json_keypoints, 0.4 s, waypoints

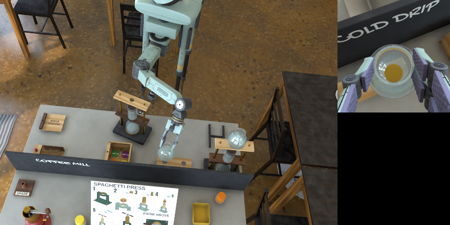R 896 287 236, 58 -8 -81, -14 -99 0, 49. Base. Camera 1743 442 1730, -57 -12 -81, -32 95 8
{"arm": {"points": [826.9, 296.9, 333.3, 901.0, 321.3, 235.9, 891.5, 253.0, 236.0]}, "base": [0.0, 0.0, 0.000]}

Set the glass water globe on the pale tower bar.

{"arm": {"points": [731.2, 252.7, 447.3, 802.6, 279.8, 350.3, 800.6, 221.5, 350.0]}, "base": [0.3, -0.2, 0.000]}
